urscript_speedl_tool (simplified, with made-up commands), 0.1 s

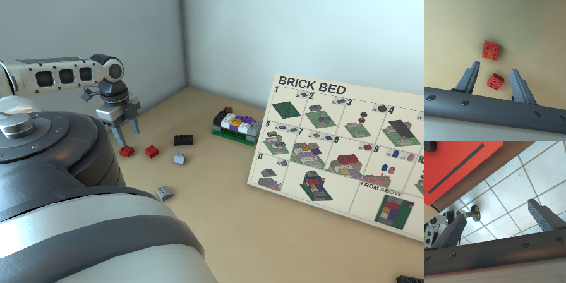R 583 285 -320, 0 100 0, 58 0 -81, 110. L -255 400 497, 0 100 0, 37 0 93, 54. Base. Head 54 40. Camera 469, 0 65 76, 100 0 0

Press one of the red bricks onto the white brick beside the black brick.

right: speedl(in_tool([0.000, 0.000, 0.000, 0.00, 0.00, 0.00]), a=5)
right: rq_move(0)
left: speedl(in_tool([0.053, -0.038, 0.065, 0.02, 0.07, -0.06]), a=5)
left: rq_move(131)
set_base([0.000, 0.000, 0.00])
set_head([0.00, 0.00])
